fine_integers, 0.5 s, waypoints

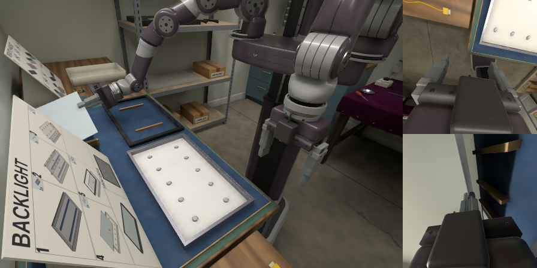R 576 -574 928, 93 -26 -26, -25 7 -97, 1. L 464 157 1011, 0 2 -100, -26 -97 -2, 94. Base. Camera 841 212 1306, -66 -50 -57, -63 78 5
57642,-57386,92802,-12350,16152,-12456,146,46409,15686,101146,-30975,4099,-13,9400,0,0,0

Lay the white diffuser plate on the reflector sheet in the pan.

53668,-56365,92827,-12245,16081,-12475,0,46400,15691,101154,-30975,4101,-17,9400,-1,-4,2
